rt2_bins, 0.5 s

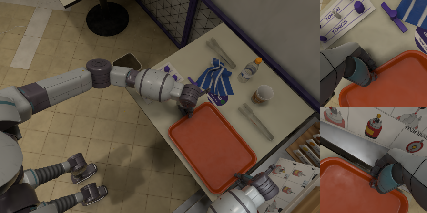R 864 -429 775, -6 57 -82, 9 -81 -57, 0, tips 22 53 151, 34 74 153, 9 73 152. L 821 -29 778, 6 -58 -81, 8 -81 58, 0, tips 22 -55 151, 33 -75 154, 8 -74 153. Base. Camera 477 -228 1884, 19 27 -94, 87 -49 3

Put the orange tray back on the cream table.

0 129 122 131 128 128 128 235 127 119 129 128 135 129 128 135 129 128 134 130 128 128 128 236 127 137 129 128 122 129 128 121 129 128 128 128
